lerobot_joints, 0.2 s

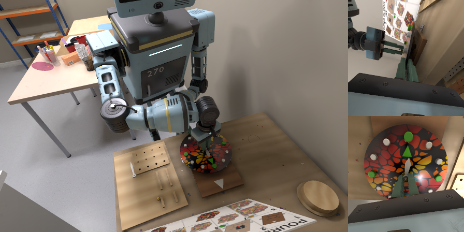R joints 100 17 -86 85 -101 90 -115, 520 -52 58, 1 0 -100, 3 -100 0, 13. L joints 24 4 -64 104 -80 -61 -13, 413 -47 34, 100 -9 0, 0 -1 -100, 6. Torso joints 447. Base. Camera 873 -361 685, -65 33 -69, 51 85 -8
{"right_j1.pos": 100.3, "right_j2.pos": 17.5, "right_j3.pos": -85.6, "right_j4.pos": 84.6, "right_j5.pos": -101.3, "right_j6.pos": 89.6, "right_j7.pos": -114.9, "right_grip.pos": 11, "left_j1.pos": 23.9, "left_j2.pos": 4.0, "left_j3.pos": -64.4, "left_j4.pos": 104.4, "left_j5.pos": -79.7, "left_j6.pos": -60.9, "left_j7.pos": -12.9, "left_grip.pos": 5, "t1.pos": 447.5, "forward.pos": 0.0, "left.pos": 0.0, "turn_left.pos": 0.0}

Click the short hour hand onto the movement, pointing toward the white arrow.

{"right_j1.pos": 100.5, "right_j2.pos": 17.4, "right_j3.pos": -85.6, "right_j4.pos": 84.4, "right_j5.pos": -101.1, "right_j6.pos": 89.8, "right_j7.pos": -115.1, "right_grip.pos": 0, "left_j1.pos": 23.9, "left_j2.pos": 3.9, "left_j3.pos": -64.3, "left_j4.pos": 104.4, "left_j5.pos": -79.4, "left_j6.pos": -61.0, "left_j7.pos": -12.8, "left_grip.pos": 0, "t1.pos": 446.9, "forward.pos": -0.1, "left.pos": 0.0, "turn_left.pos": 0.0}
